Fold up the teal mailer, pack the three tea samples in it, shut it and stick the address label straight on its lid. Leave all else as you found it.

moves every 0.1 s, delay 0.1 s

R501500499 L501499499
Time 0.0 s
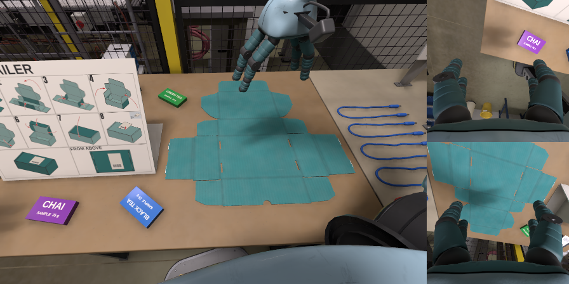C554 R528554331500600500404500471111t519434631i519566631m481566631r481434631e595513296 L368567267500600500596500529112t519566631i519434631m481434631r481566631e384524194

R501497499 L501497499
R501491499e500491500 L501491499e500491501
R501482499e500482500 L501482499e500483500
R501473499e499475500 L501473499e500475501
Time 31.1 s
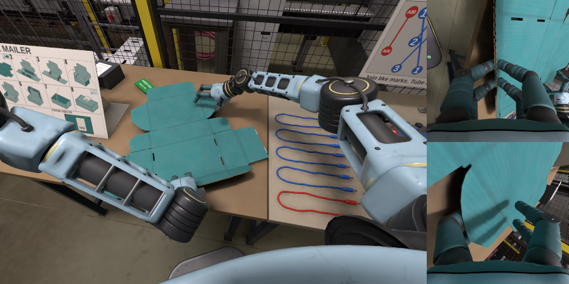C554 R489630393431568527431428507055t519464631i519535631m481536631r481464631e566564319 L479627299485583553476445580000t519505629i519492630m481492629r481505630e425539284

Lt500503500i500497500m500497500r500503500
Rr500500499 Lt500505500i500496499m500496499r500505500
Lt500510501i500494499m500492500r500510500
Li500493500m500491501r500511500
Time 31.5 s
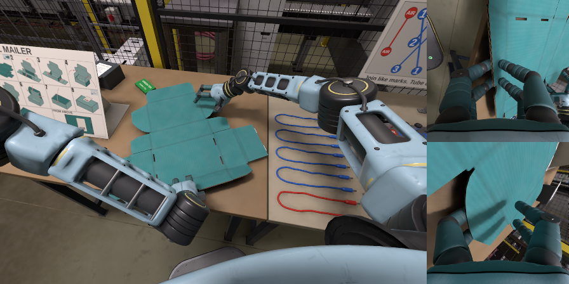C554 R489630393431568527431428507055t519464631i519535631m481536631r481465631e566564319 L479630299485584553477445580006t519509629i519487630m481488629r481509630e426542284

Li500495501m500496502r500507501
Lt500502501i500499501r500503501
Lt500501501
hold
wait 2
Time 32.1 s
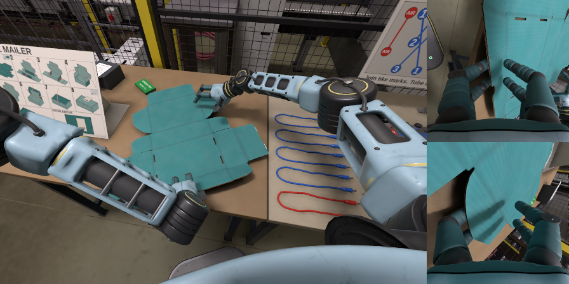C554 R489630393431568527431428507055t519464631i519535631m481536631r481464631e566564319 L479630299485584552477446581018t519517631i519483631m481483631r481517631e425542284

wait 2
R499499498
R499498497t500500501 L499499497
hold
R499498498
hold
Rt500501499
hold
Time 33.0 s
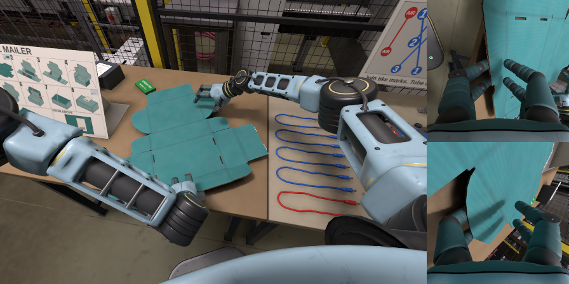C554 R489630393431568527431428507055t519464632i519535631m481536631r481464631e566564319 L479629298485584552477446581018t519517631i519483631m481483631r481517631e425542284

Ri500499500m500499500 L500499498t500501500i500499500m500499500r500501500
R501499498t500507499i500488499m500488498r500511499 L502495491
R501500498t500516497i500476495m500476494r500524495 L504490483
R502501498t500525493i500463487m500462487r500538487 L504479486
R502501498t500525492i500465485m500466485r500535485 L503470497t500495500i500505500m500505500r500495500
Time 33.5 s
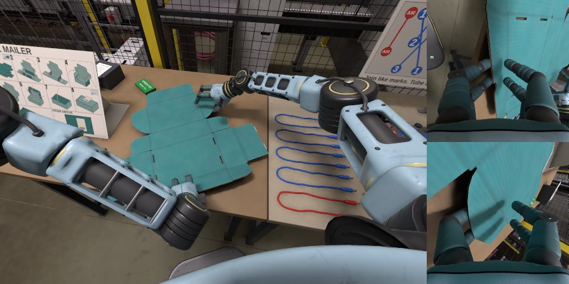C554 R489630393431568527431428507038t519472630i519526630m481526630r481473630e566564319 L480628296485584552477445580019t519518631i519482631m481482631r481518631e426541284

R502501498t500491503i500514504m500514504r500486504 L501473517502499501500
R502501499t500485506i500525509m500522507r500478507 L500486534505499502500t500495500m500505500r500495500e498488497
R502501499t500482505i500530508m500527507r500474506 L499500544507500502500t500495500i500505500m500505500r500495500
R502501499t500496502i500511503m500510503r500484504 L499509546508500502500t500495500i500505500m500505500r500495500
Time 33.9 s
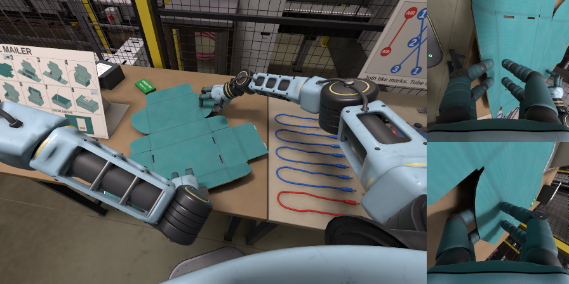C554 R490631393431568527431428507023t519478630i519517629m481518629r481480629e567565319 L481620300484583554477444579010t519513631i519487631m481486631r481514631e425537284

R502501498t500501500i500501500m500500501r500498501 L499516545507500502500t500495500i500505500m500505500r500495500
R501501498i500496500r500506500 L498522543507500502500t500495500i500505500m500505500r500495500
Rr500508499 L498529536506501501500t500496500i500505500m500505500r500495500
Rt500502500i500498500 L497534528505501501500t500496498i500505498m500505498r500495498e511522505
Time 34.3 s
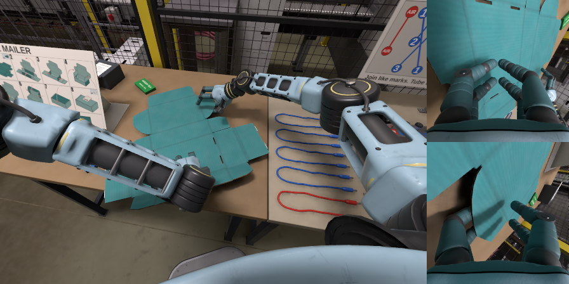C554 R491631393431568527431428507038t519473631i519528631m481528632r481469632e567565318 L480624316481578560478437574000t519507631i519492631m481492631r481509631e427539284

Rt500501500r500503499 L497532516504501500500t500487493i500519490m500519490r500481490e511519504
Rm500499499 L498526506t500490495i500515493m500514493r500485493e509516503
L499520500t500496499i500505498m500505498r500495498e505514501
L500516498t500497499i500504498m500503498r500496498
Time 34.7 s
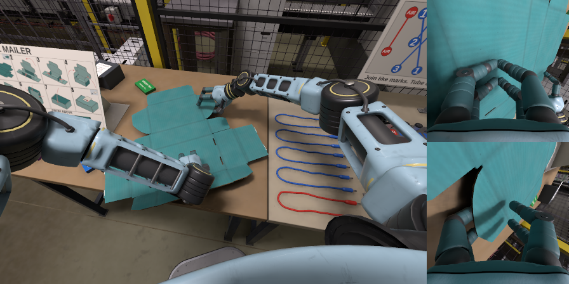C554 R491632393431568527431428507035t519475631i519526632m481526632r481474631e567565318 L479635324481574564479433571000t519505630i519494631m481495630r481506631e430546286

L500511498t500497499r500496498
L499508499t500496498i500501499m500501499
Li500499500r500494497
Lt500495498m500499501
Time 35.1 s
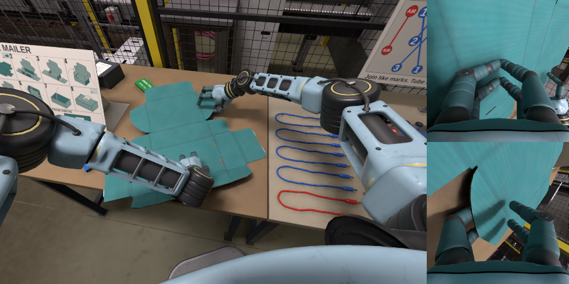C554 R491631393431567527431427507036t519474631i519526632m481525631r481474631e567565319 L479637325481574565479433571000t519509632i519498628m481498628r481509632e431547287

Lt500495498i500498501m500498501
Li500497501r500494497
R498501496499500500500 Lt500495498
R495502494498500500500t500501499 Lt500496498m500497501
R494503492
R494501492499499500500i500498499 Li500496502r500494498
